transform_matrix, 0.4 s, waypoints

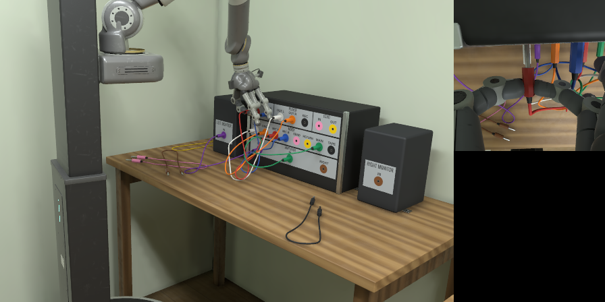R 582 110 220, 22 3 -97, 14 -99 0, 7, tips 0 -17 156, 30 95 176, 0 13 159, -30 94 176. Camera -419 -1528 599, 47 84 -27, 88 -48 3
matrix: 0.966 0.137 0.221 0.582 0.134 -0.991 0.030 0.110 0.223 0.001 -0.975 0.220; gripper: 0.007; thumb: 0.000 -0.017 0.156; index: 0.030 0.095 0.176; middle: 0.000 0.013 0.159; ring: -0.030 0.094 0.176

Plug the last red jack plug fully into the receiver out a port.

matrix: 0.966 0.136 0.221 0.598 0.133 -0.991 0.030 0.113 0.223 0.000 -0.975 0.218; gripper: 0.000; thumb: 0.000 0.002 0.145; middle: 0.000 -0.018 0.138
